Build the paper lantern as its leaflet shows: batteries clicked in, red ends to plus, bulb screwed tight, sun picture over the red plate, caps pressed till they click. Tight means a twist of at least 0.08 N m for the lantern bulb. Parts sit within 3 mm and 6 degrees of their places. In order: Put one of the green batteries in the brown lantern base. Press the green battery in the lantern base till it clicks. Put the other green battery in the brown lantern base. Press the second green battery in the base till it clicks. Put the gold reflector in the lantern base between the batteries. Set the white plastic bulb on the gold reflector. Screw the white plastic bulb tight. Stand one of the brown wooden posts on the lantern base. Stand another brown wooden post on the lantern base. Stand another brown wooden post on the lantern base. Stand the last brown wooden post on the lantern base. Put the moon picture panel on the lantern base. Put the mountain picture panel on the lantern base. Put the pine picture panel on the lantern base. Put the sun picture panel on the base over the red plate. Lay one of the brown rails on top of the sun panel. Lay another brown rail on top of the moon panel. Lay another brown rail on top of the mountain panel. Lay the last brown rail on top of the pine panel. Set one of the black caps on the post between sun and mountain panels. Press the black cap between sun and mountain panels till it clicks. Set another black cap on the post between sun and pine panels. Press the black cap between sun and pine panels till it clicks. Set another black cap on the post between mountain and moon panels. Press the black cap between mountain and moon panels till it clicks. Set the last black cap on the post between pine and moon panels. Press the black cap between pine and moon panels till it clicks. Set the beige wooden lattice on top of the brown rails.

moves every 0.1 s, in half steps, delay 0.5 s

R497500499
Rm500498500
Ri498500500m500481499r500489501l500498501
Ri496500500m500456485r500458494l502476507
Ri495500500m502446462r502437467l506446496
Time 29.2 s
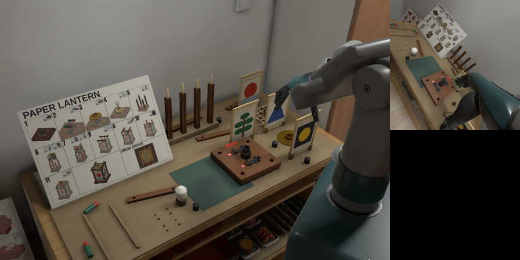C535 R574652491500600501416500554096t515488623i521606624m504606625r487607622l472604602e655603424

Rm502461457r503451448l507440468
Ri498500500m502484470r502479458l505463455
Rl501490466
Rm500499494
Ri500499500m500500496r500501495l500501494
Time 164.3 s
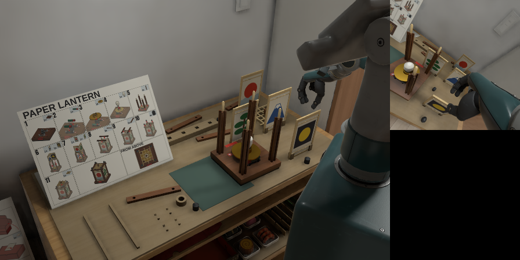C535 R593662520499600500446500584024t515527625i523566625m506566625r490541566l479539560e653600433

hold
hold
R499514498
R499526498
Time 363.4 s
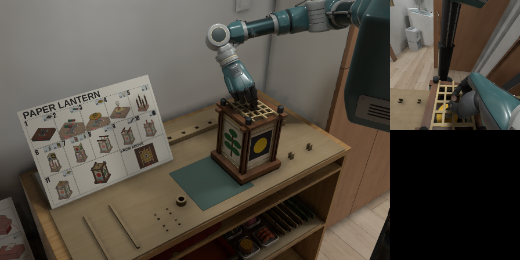C535 R544655510538592511523502403003t515534624i516559625m507545562r490542556l478541551e595596537

R501504496
R501502496
hold
R501498497
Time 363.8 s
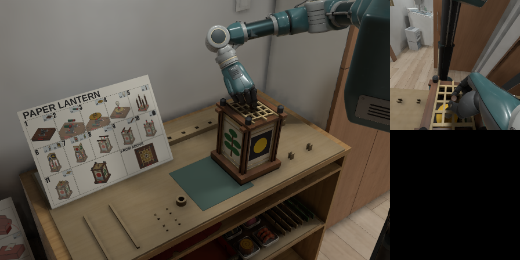C535 R544656509538592511523502403003t515534624i516559625m507545562r490542556l478541551e594597537

hold
hold
hold
hold
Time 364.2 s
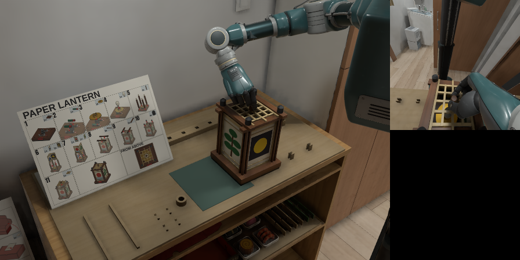C535 R544657509538592511523502403003t516534624i516559625m507545562r490542556l478541551e594597537

hold
R501500497t500507498i501494498
Rt500501500i500499500
Rt500499500i500501500
Rt500498500i500501500
Rt500498500i500502500
Rt500497500i500503500
Rt500492500i499509500m500499504r500500503l500499501
Rt500486500i499514500r500499504l501498505
Rt500483500i500517500m500499508r500498507l500499504
Rt500485500i500514500m500499507
Rm500500506r500501503l500500502
Rr500500502
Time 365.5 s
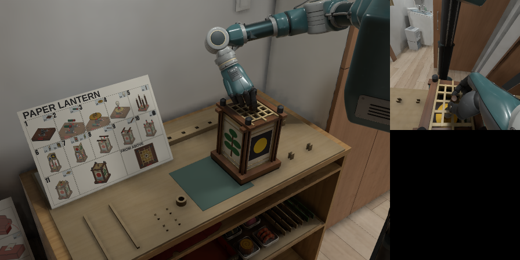C535 R544657509538592511523502403008t515531624i516562625m507545562r490542556l478541551e594597537

Rr500500502
Rm500500501l501500502
R501484497r500500501
R501456497
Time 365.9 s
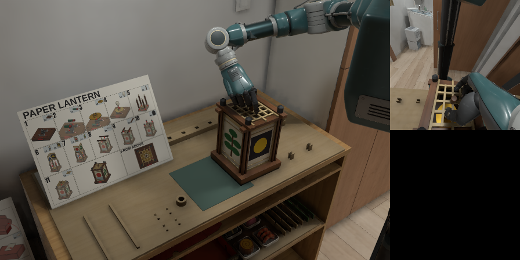C535 R544657509538592511523502403034t515513624i515581625m507543571r490540563l478540555e594597537

R501428497r500499501l500500501
R501408497
R501404497l500499501e499448515
R501416497e499442515
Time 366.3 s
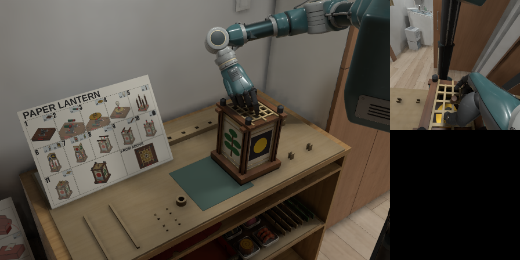C535 R544657509538592511523502403040t515509624i515584625m507544574r490541565l478540558e594597537

R501434497e499452511
R501454496e496466506
R501472496
R501488497
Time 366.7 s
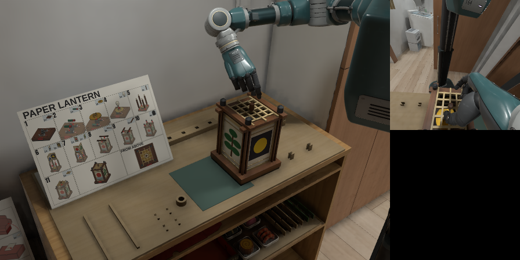C535 R544641509538592511523502403040t515509624i515584625m507544574r490540566l478540559e595593539

hold
hold
hold
hold
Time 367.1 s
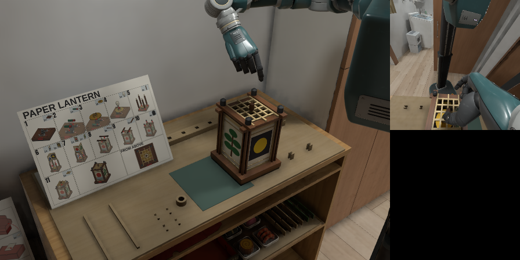C535 R544628509538592511523502403040t515509624i515584625m507544574r490540566l478539560e595582541

hold
hold
hold
hold
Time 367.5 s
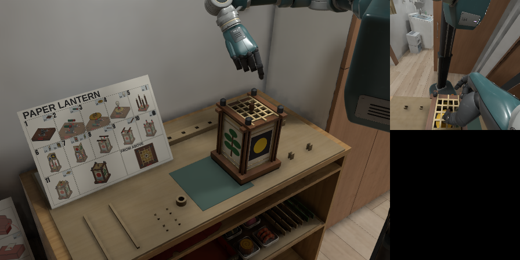C535 R544627509538592510523501403040t515509624i515584625m507544574r490540566l478539560e595581541

hold
hold
hold
hold
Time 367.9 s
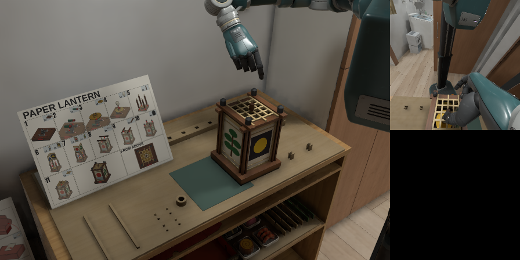C535 R544627509538592510523501403040t515509624i515584625m507544574r490540566l478539560e595581541

done
